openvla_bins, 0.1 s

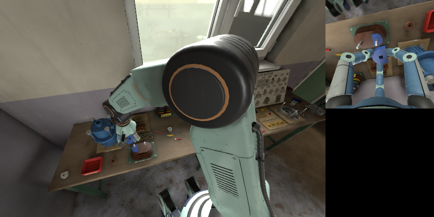R -173 162 587, -1 69 72, -90 -32 30, 32, tips 0 -24 146, 21 12 147, -21 12 145. Base. Head -26 46. Camera 1428, 0 -70 -72

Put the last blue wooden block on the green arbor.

128 128 128 128 128 128 32 128 128 128 128 127 127 128 128 128 123 117 128 128 128
